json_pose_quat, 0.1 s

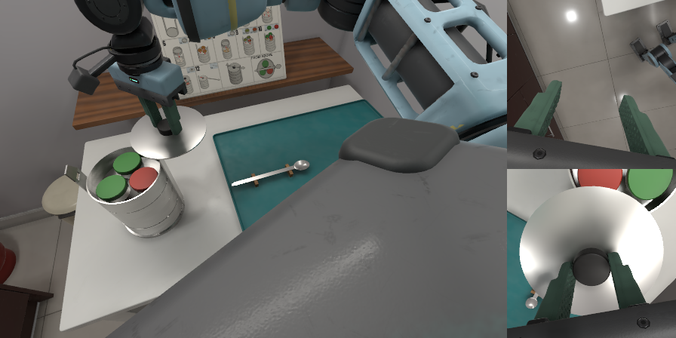R 521 -120 266, -1 1 -100, 91 42 0, 36. L 368 339 318, -1 0 -100, -74 -67 0, 62. Base. Head -39 54. Camera 159 -46 568, 46 -37 -81, -63 -78 0
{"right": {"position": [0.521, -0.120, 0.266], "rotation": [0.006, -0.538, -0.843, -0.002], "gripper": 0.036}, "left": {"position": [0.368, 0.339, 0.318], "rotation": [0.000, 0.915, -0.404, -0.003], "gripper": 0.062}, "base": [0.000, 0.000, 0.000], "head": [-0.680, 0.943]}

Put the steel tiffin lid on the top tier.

{"right": {"position": [0.532, -0.065, 0.266], "rotation": [0.005, -0.538, -0.843, -0.004], "gripper": 0.023}}
